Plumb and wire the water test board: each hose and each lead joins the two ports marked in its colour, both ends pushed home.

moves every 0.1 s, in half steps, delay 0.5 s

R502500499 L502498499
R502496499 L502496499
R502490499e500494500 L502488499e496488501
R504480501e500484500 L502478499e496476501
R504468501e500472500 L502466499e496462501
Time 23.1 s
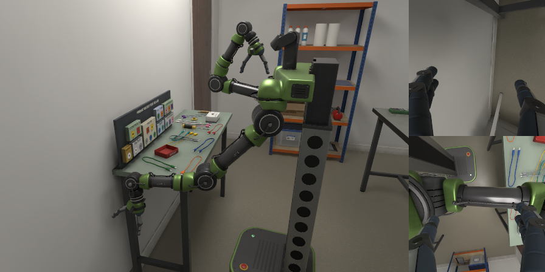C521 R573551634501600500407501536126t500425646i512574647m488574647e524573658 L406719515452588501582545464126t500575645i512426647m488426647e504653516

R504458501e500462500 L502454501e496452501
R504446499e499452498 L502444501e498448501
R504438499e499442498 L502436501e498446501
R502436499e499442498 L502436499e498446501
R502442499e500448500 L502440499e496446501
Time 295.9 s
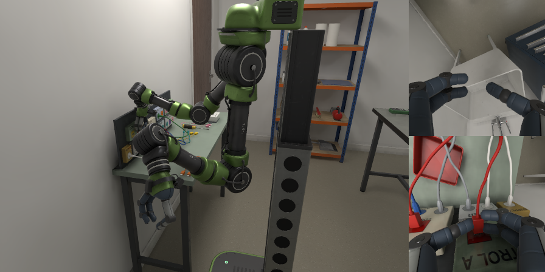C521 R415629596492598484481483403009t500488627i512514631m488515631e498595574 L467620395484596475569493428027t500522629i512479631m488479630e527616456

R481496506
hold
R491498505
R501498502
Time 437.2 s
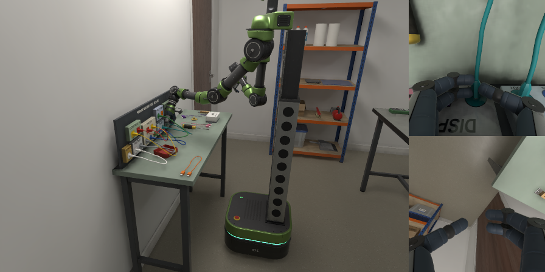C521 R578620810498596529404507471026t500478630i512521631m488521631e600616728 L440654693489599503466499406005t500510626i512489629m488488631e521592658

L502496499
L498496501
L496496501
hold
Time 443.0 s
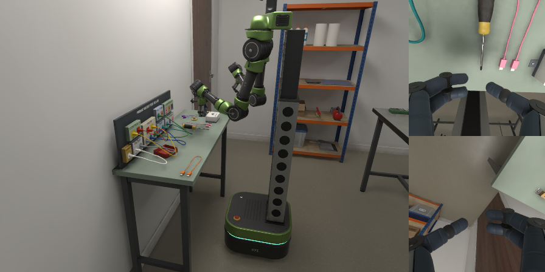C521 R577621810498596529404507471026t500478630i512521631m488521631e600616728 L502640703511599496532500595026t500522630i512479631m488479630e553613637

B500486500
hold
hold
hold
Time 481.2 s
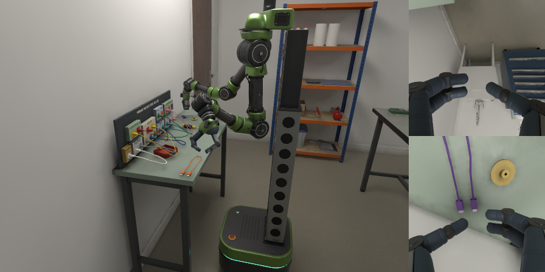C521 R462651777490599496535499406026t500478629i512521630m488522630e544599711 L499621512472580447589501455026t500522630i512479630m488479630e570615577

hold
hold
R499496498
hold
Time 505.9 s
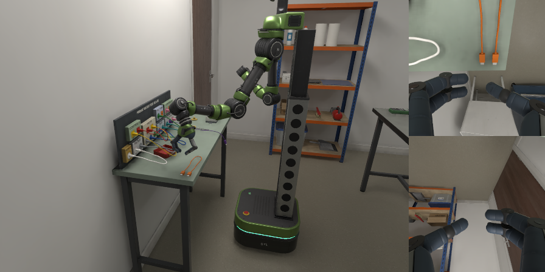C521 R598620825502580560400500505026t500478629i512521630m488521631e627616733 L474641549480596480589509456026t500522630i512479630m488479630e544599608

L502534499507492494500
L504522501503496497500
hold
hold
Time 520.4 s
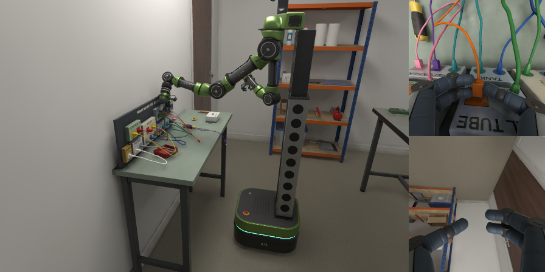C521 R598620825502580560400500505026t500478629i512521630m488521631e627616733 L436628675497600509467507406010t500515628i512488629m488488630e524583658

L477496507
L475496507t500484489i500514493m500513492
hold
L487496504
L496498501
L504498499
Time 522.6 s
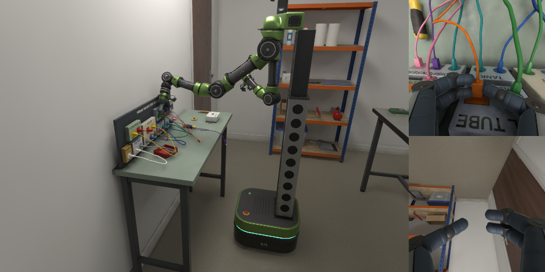C521 R594621826501576564400500502026t500478629i512521630m488521631e627616734 L435629676496600509467507406011t500516628i512488630m488488630e524583658

R385508436510500568500 L547454461500494500500t500500501i500499500
R409506427500506577500 L570462433500488500500t500500501m500499500
R432506426489512583500 L593476405499482504500m500501500
R446504433480518581500 L607488389498476509500m500502500
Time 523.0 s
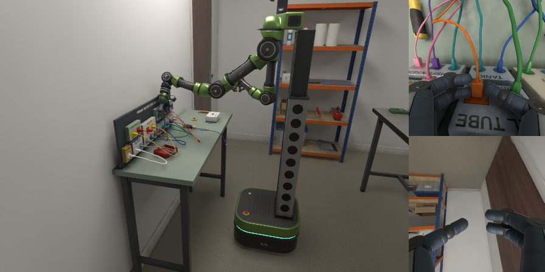C521 R571623832495564576400493499026t500478629i512521630m488521631e621616741 L435628675496600509467507406021t500521628i512482631m488483630e524583658

R459504439472524580500 L618496377495474518500
R466502443464528575500 L623498373493474525500
R474502447459532571500 L626500370492470528500
R477502452455534566500 L628500370489466526500
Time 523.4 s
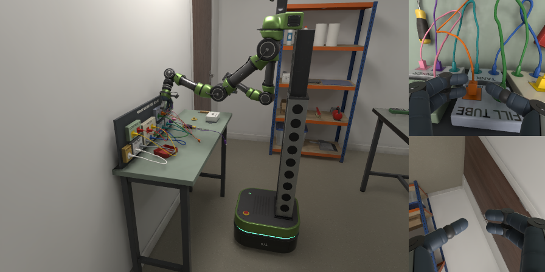C521 R551624823473553580410455500026t500478629i512521630m488521631e623616740 L443621668495600509471507404027t500522629i512479631m488477630e531592653

R480500456449536561500 L629500367488460522500
R482500455444538557500 L629500367487458520500
R485500457440538549500 L627502366488454516500
R487500456436538544500 L627502366489452514500
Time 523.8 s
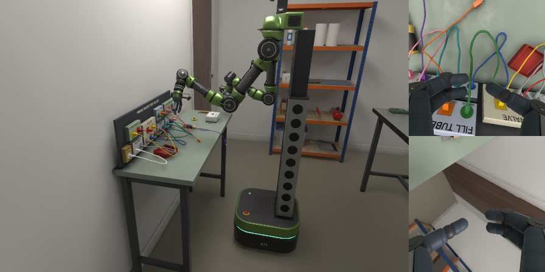C521 R543625812461550577441422521026t500478629i512521630m488521631e627616738 L462620647483598505485502401026t500522629i512479631m488479630e552607643

R489500455432538537500 L625500366488450510500
R490500453430538531500 L625500366489450505500
R491498448426536524500 L625500368492450502500
R493500443424534517500 L624500369496450499500
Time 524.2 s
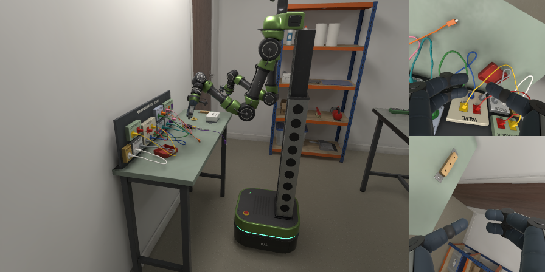C521 R539626804458558570479419555026t500478629i512521630m488521631e627616737 L484620625469595494508496400026t500522629i512479631m488479630e575615636

R499500435419532510500 L617500375500452494500
R505502427419530501500 L605500385503454491500
R513502412418528491500 L584500406509460489500
R523504395420524482500 L564500429512468490500
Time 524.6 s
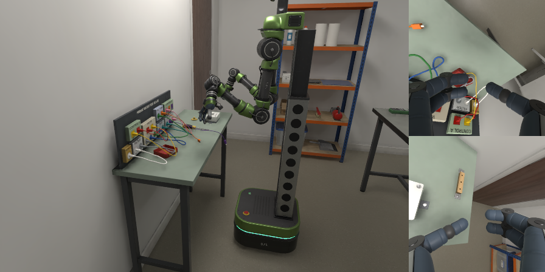C521 R537626797459572556508442581026t500478629i512521630m488521631e625616738 L503620604467592481533492406026t500522629i512479631m488479630e588616634

R534506377431520473500 L539500457510480493500
R544508361445514462500
R542510356465510452500
R530510357481510443500 L503498497500498500500
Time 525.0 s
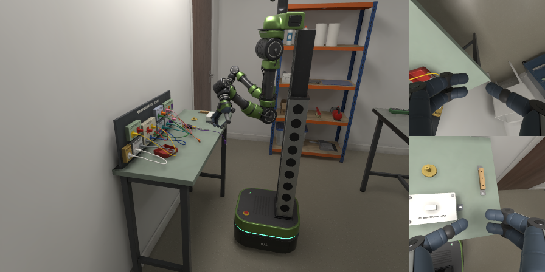C521 R536627786461588526529485594026t500478629i512521630m488521631e622616740 L523620583475593473558492419026t500522629i512479631m488479630e595616636

R499512365499514440500
R465514371509522445500
R439514372513542467500 L500500500
R425512370512562490500
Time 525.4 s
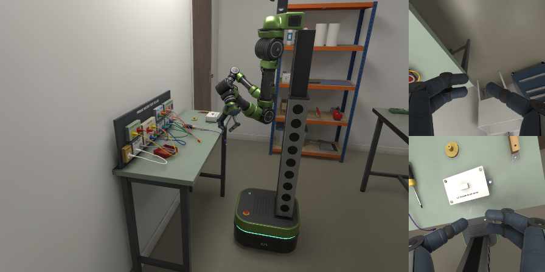C521 R541628765476597491542519589026t500478629i512521630m488521631e623616739 L531620574483595475568493427026t500522629i512479631m488479630e591616634

R424512371510568505500
R427510376510564512500
R437508396508548512500
R451506419505534509500
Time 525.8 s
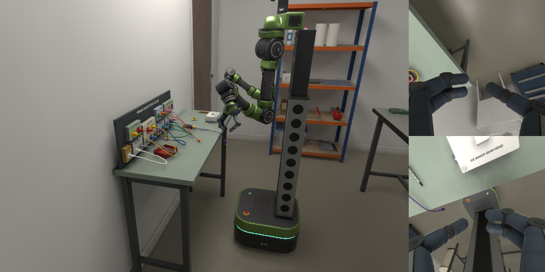C521 R544630741509599486554507584026t500478629i512521630m488521631e621616741 L531620573483595475569493428026t500522629i512479631m488479630e591616634

R467504453502520508500
R485502479501510504500
hold
hold
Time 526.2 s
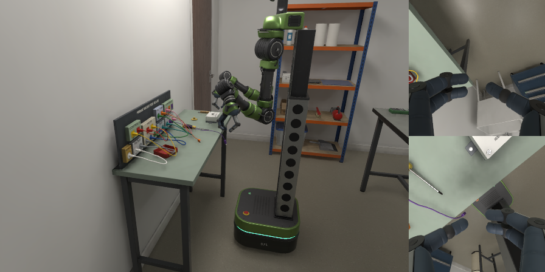C521 R531633719510599490580498559026t500478629i512521630m488521631e616616741 L531620573483595475569493428026t500522629i512479631m488479630e591616634

hold
hold
hold
hold
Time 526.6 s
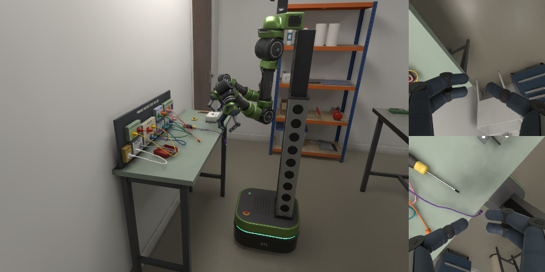C521 R524634708505599491589500546026t500478629i512521630m488521631e613616739 L531620573484596475569493428026t500522629i512479631m488479630e591616634

L502500501
hold
hold
B501503500
B503511500
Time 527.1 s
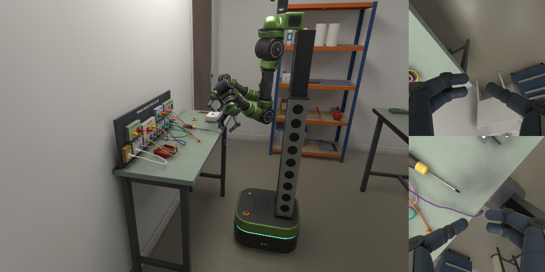C521 R524634708504600491589500546026t500478629i512521630m488521631e613616739 L531620573483596475569493428026t500522629i512479631m488479630e591616634

L500500500 B505522500
B508534500
B511544500
B513551499
B514555499
B514558500
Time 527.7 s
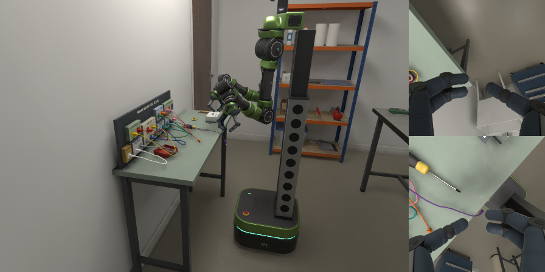C521 R523634707504599491589500546026t500478629i512521630m488521631e610616735 L530620572483595475569493428026t500522629i512479631m488479630e589616630

B514558500
B514555499
B513550499
B510543500
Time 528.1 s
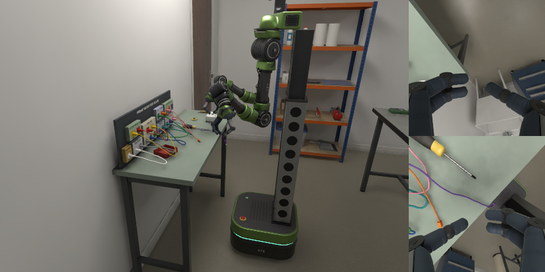C521 R514634691504600491589500546026t500478629i512521630m488521631e603616721 L521620556483595475569493428026t500522629i512479631m488479630e581616616

B508534500
B506523500
B503512500
hold
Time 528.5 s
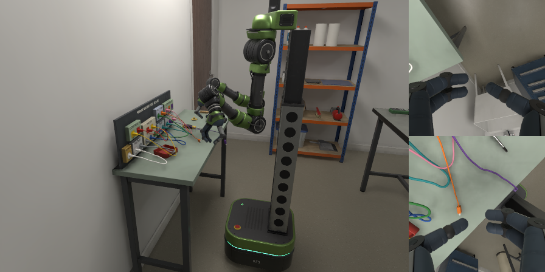C521 R501634667504600491589500546026t500478629i512521630m488521631e590616699 L508620533483596476569494428026t500522629i512479631m488479630e569616593

hold
hold
hold
hold
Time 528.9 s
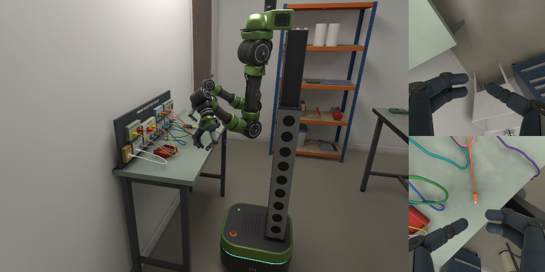C521 R493634652505600492589500546026t500478629i512521630m488521631e583616684 L500621518483596476569494428026t500522629i512479631m488479630e561616579

R498524494
R498552494
R500588494498502499500
R498608494
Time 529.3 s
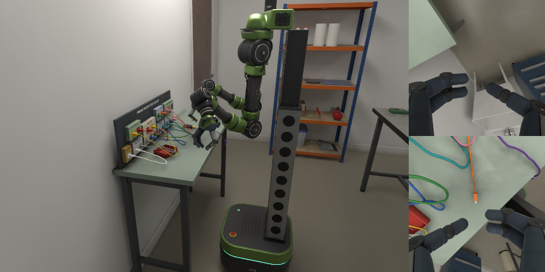C521 R494634654504600491589500546026t500478629i512521630m488521631e582616684 L501620519483595475569493428026t500522629i512479631m488479630e560616579

R498606494
R499586496
R501554498
hold
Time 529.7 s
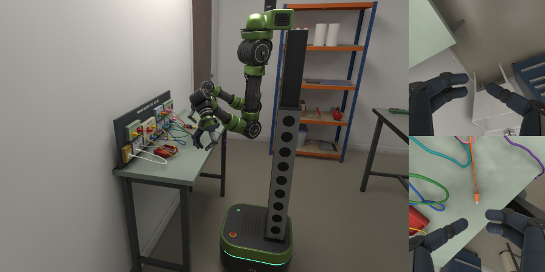C521 R493639652505600491589500546026t500478629i512521630m488521631e585616684 L500620518483596476569493428026t500522629i512479631m488479630e560616578

hold
hold
hold
hold
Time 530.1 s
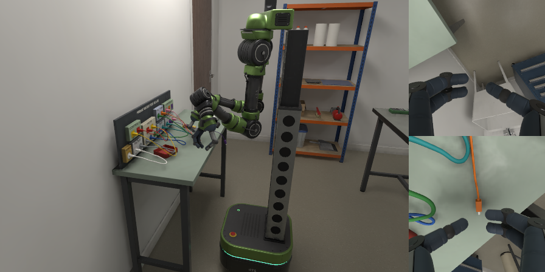C521 R492655651506599490589499545026t500478629i512521630m488521631e587616685 L500620518483595475569493428026t500522629i512479631m488479630e560616578

hold
R502496499
hold
hold
hold
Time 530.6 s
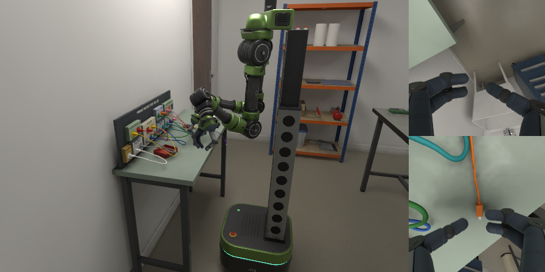C521 R492658651505599490589500545026t500478629i512521630m488521631e588616685 L500620518483595475569493428026t500522629i512479631m488479630e560616579

R504516507498504501500
R508534512498508501500
R508546512
R506546507
R503540503
R502530499
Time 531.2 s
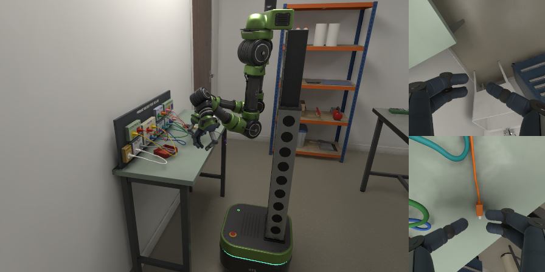C521 R492658651505599490589500545026t500478629i512521630m488521631e588616685 L500620518483595475569493428026t500522629i512479631m488479630e560616579

R502516499
hold
hold
R502502501t500504500i500496500m500496500
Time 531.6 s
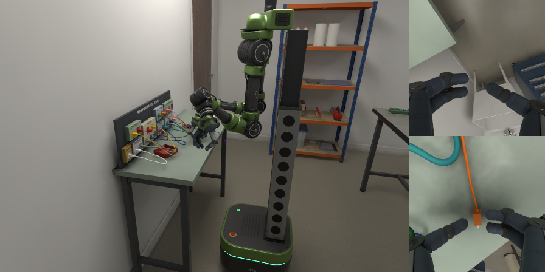C521 R493665653505599489591500542026t500478629i512521630m488521631e590616686 L500620518483595475569493428026t500522629i512479631m488479630e560616579

Rm500495500
Rt500504501i500496501m500495500
Rt500504501i500496501m500495500 L502498501
Rt500504501i500496501m500495500
Rt500504500i500495500m500496500
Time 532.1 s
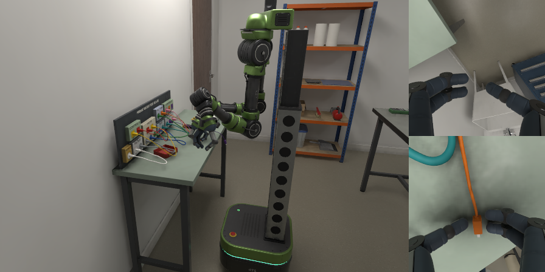C521 R493668652504599489591501542025t500478629i512521630m488521631e591616686 L500620518483595475569493428026t500522629i512479631m488479630e560616579

Rt500504498i500497499m500497499
Rt500508495i500494497m500494496
Rt500511493i500492496m500491495
Rt500509494
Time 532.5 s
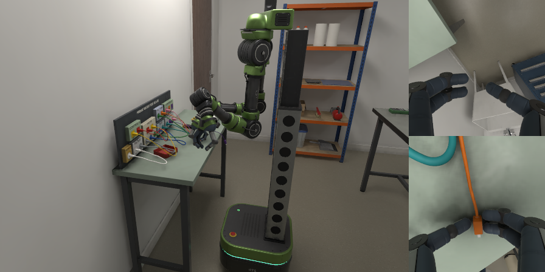C521 R493668652504599489591501542014t500484629i512515630m488515631e591616686 L500620518483596475569493428026t500522629i512479631m488479630e560616578

Rt500508496i500492496
Rt500508496
R502498499
R502486501
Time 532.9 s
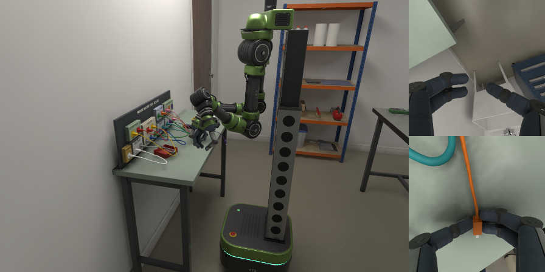C521 R493668653504599489591500542007t500488627i512512630m488512630e591616686 L500620518483596475569493428026t500522629i512479631m488479630e560616578

R502464501
R502420501t500505498i500494497m500493497
R502388499m500494497
R502406499
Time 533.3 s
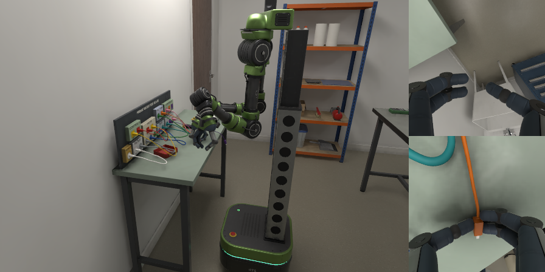C521 R493668653505599489591500542006t500489626i512512630m488512630e591616686 L500620518483595475569493428026t500522629i512479631m488479630e560616578

R504448501t500506497i500493497m500493496
Rt500507496i500493496m500492495
Rt500505498i500494497m500494497
hold
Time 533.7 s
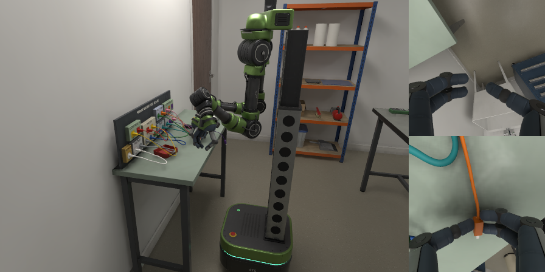C521 R493660653504599489591500542007t500489627i512513630m488513631e590616685 L500620518483595475569493428026t500522629i512479631m488479630e560616579

Ri500495498
R501486502
R496464507502500499500
R489444514505486494500t500505498
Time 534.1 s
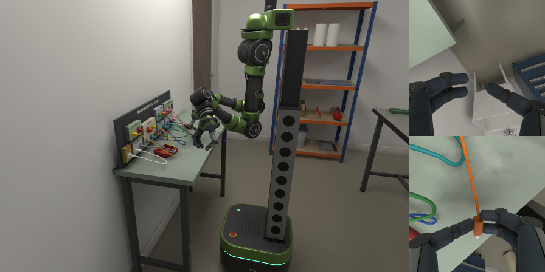C521 R493651652504599489591500542006t500489627i512512630m488512630e589616685 L500620518483596475569493428026t500522629i512479631m488479630e560616579

R482438522508464485500
R478442530514444477500i500496498
R476450530519430473500
R478456530524424474500t500504498m500495498
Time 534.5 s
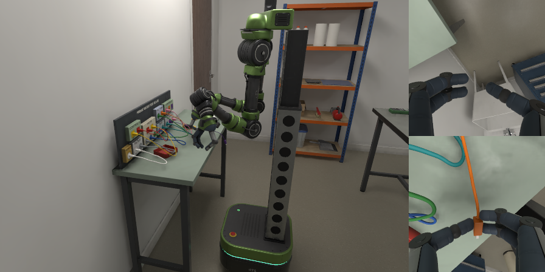C521 R493650653505599489591500542006t500488627i512512630m488512630e588616685 L500620518483595475569493428026t500522629i512479631m488479630e560616579

R479462527525420478500
R483464526526422488500
R483468526527426507500
R485472527528428523500
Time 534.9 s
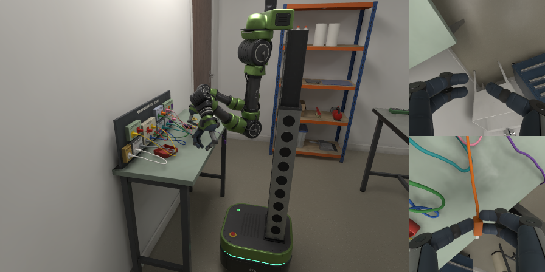C521 R491641656513599495582492556007t500488628i512512630m488512630e577615683 L500620518483595475569493428026t500522629i512479631m488479630e560616578

R488476529531430533500
R490480528536432535500t500504499
R489484526541432532500
R489486524545432526500
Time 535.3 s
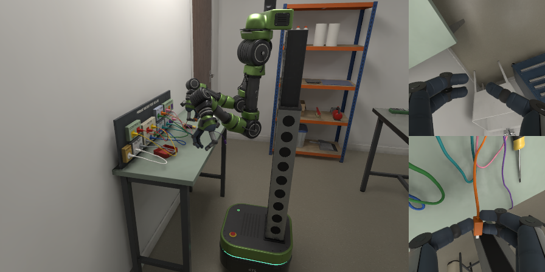C521 R486634662521595521542472586007t500488628i512512630m488513631e559611680 L500620518483596475569493428026t500522629i512479631m488479630e561616579

R488488522548432521500
R489490524550434514500t500504498i500497498
R489490524553434509500t500503498m500496498
R489492524554434505500
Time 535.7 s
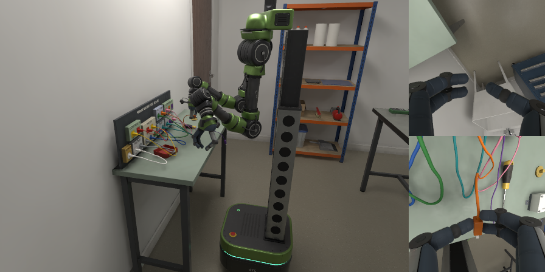C521 R483630666495592539514462591007t500488628i512512630m488512631e563612679 L500620518483596475569493428026t500522629i512479631m488479630e561616579

R489492526552432501500t500503499i500497499
R487494527549432498500
R488494529544434493500
R486494529538436493500
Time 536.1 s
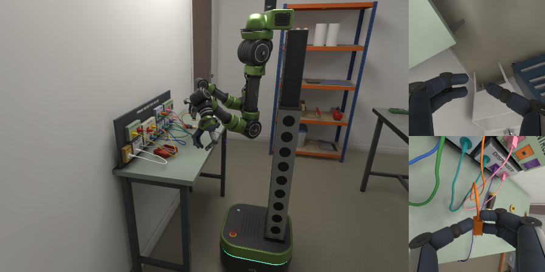C521 R480628671464576554486438577007t500488628i512512630m488512631e571614679 L500620518483596475569493428026t500522629i512479631m488479630e560616579

R486494531530434502500
R487494533522432510500
R489496534516430520500
R489496533509432524500i500497498
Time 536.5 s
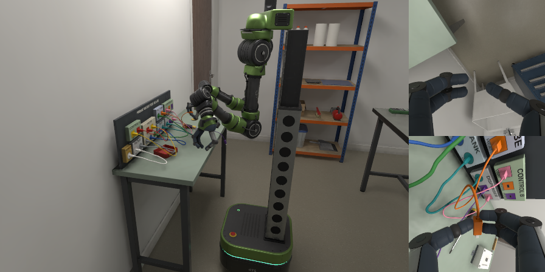C521 R477626676437556554460417539007t500488629i512512631m488512631e579615681 L500620518483596475569493428026t500522629i512479631m488479630e560616579

R488496531506436527500t500504498
R488494529504440526500t500503498
R489496526501444525500t500504498
R489496526499448523500
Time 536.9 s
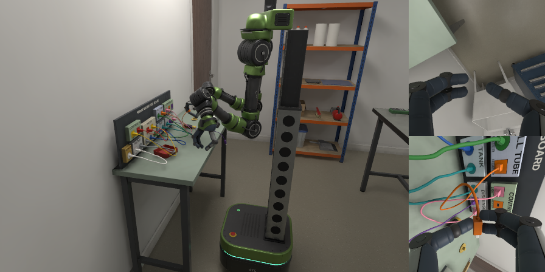C521 R473625681419547534452413507007t500488629i512512631m488512631e589616685 L500620518483596475569493428026t500522629i512479631m488479630e560616579

R489496526498452521500t500503499
R489496526496452520500
R487496525496452520500
R485498525494452521500
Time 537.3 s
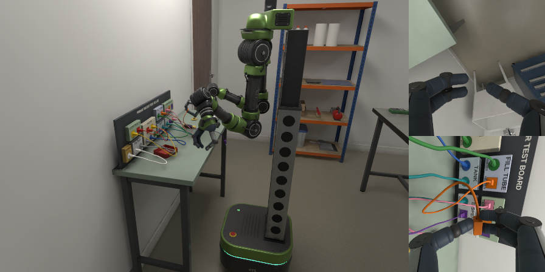C521 R470625685406533501467406489007t500488629i512512631m488512631e600616686 L500620518483595475569493428026t500522629i512479631m488479630e560616578

R483498528492450521500
R480498531488444522500
R477496534485440521500
R471496536484436522500
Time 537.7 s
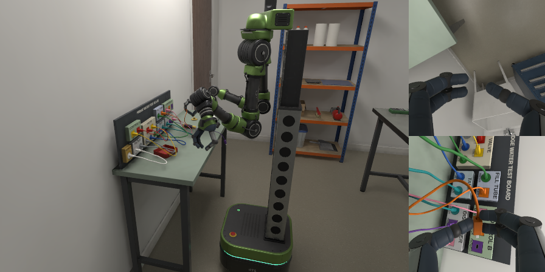C521 R468624688406523476481403483007t500488629i512512631m488512631e600616684 L500620518483595475569493428026t500522629i512479631m488479630e560616578

R468496539481434520500
R465498536480434518500
R464500532480440516500t500504498
R460506527483450511500t500505498i500496498m500495498
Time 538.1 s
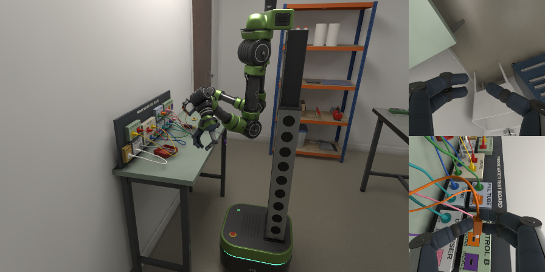C521 R465624692415509448498401486007t500488629i512512631m488512631e590616685 L500620518483595475569493428026t500522629i512479631m488479630e560616578

R452512521488464508500t500504498i500497498m500496498
R449516517493478504500t500503499
R452518512t500503498
R465514508t500504498
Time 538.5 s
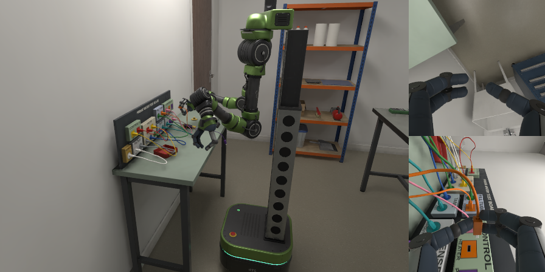C521 R460623698441493420513401499007t500488629i512512631m488512631e569613698 L500620518483595475569493428026t500522629i512479631m488479630e560616579

R482508503
Rt500503499i500497499
R500500500
hold
